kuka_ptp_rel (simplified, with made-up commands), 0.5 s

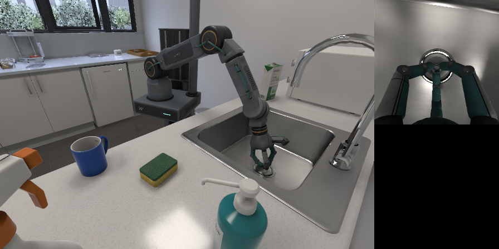R joints -74 61 84 -4 16 117, 241 638 29, 10 34 -93, 70 -69 -18, 16, tips 0 -16 145, 14 8 145, -15 8 145. Torso joints 521. Camera 895 571 542, -79 -37 -49, -43 91 1

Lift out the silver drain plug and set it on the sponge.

PTP_REL {A1 0.23, A2 -2.16, A3 0.93, A4 -0.03, A5 1.41, A6 -0.89}
GRIP(1.1)
SET_thumb({thumb_x 0.0, thumb_y 1.3, thumb_z -0.6})
SET_index({index_x -2.1, index_y -0.1, index_z -1.1})
SET_middle({middle_x 2.1, middle_y -0.8, middle_z -2.0})
